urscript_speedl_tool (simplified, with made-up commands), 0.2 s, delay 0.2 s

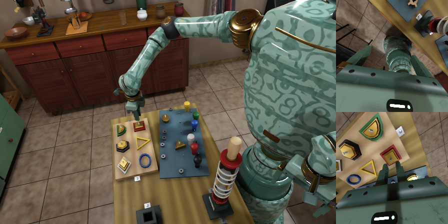R -189 713 697, 0 100 1, 13 -1 99, 22. L 325 590 242, -3 100 -2, -63 0 78, 110. Base. Camera 810, -4 70 71, 100 6 0

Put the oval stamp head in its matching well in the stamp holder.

right: speedl(in_tool([-0.219, 0.095, 0.036, 0.00, 0.01, -0.47]), a=5)
right: rq_move(205)
left: speedl(in_tool([0.000, 0.000, 0.000, 0.00, 0.00, 0.00]), a=5)
left: rq_move(0)
set_base([0.000, 0.000, 0.00])
